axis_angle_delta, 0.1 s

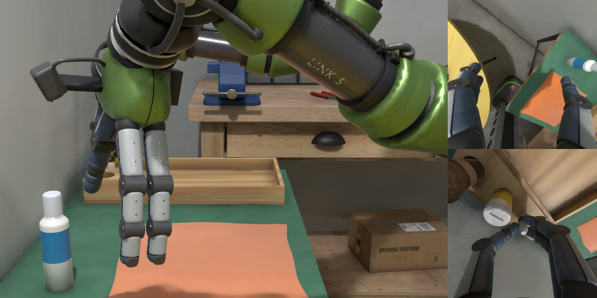R 695 -172 87, 9 21 -97, -88 47 2, 5, tips 0 -13 146, 12 9 147, -12 10 147. L 491 381 176, 18 1 -98, 59 -80 10, 126, tips 0 75 145, 12 -74 147, -12 -74 147. Base. Camera 330 826 352, 13 -96 -25, -99 -14 0

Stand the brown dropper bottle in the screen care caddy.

right position: 0.0 0.0 -0.2; rotation: 0.27 -0.90 -0.35 0.1; gripper: 0.0; thumb: 0.0 0.4 -0.1; index: 0.0 -0.4 -0.1; middle: 0.0 -0.4 -0.1
left position: 0.0 0.0 0.0
base: 0.0 0.0 0.0
